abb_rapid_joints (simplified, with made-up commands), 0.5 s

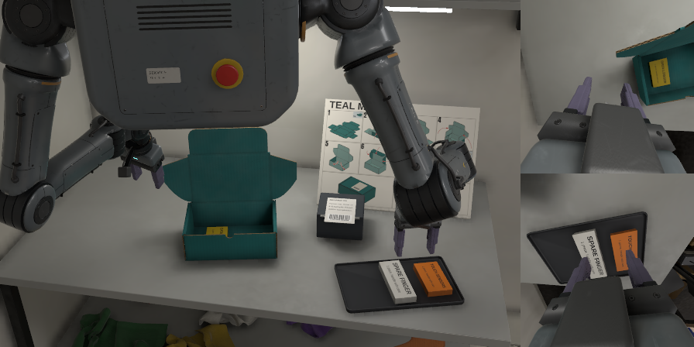R joints -25 21 25 94 -68 -59 43, 222 -446 87, 0 0 -100, 10 -99 0, 66. L joints -14 17 -17 114 -11 -74 8, 401 194 191, 38 0 -92, -41 -90 -17, 55. Torso joints 669. Base. Camera -990 -120 994, 87 2 -50, 0 -100 -3
T_ROB_R: MoveAbsJ [-25.3,20.8,25.2,93.8,-68.1,-59.3,42.6], v10, fine, tool0;
T_ROB_R: g_MoveTo 66.1;
T_ROB_L: MoveAbsJ [-14.1,16.9,-16.7,113.7,-11.4,-73.6,8.2], v10, fine, tool0;
T_ROB_L: g_MoveTo 55.2;
Set_torso [668.5];
Set_base [0.0,0.0,0.0];

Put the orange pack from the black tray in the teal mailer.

T_ROB_R: MoveAbsJ [-27.4,24.9,28.5,88.9,-66.7,-53.1,37.1], v150, fine, tool0;
T_ROB_L: MoveAbsJ [-14.0,17.0,-16.9,113.7,-11.3,-73.7,8.2], v10, fine, tool0;
